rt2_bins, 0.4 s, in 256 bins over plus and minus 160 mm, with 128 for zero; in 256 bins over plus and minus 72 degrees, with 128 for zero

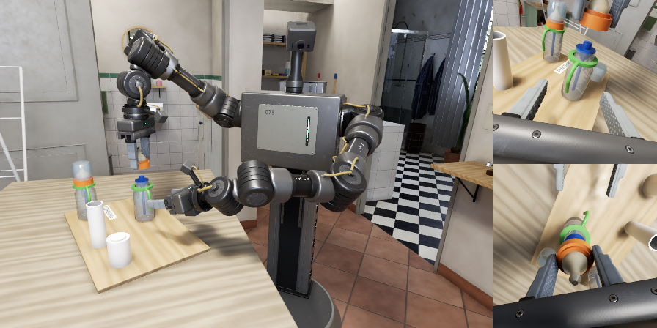R 536 -310 185, 0 0 -100, 99 17 0, 49. L 560 -217 100, -17 -95 -26, -98 17 2, 76. Base. Camera 1174 255 428, -89 -35 -29, -37 93 2

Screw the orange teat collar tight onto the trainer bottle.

0 128 128 128 128 128 128 161 121 106 114 130 127 121 79 128 128 128
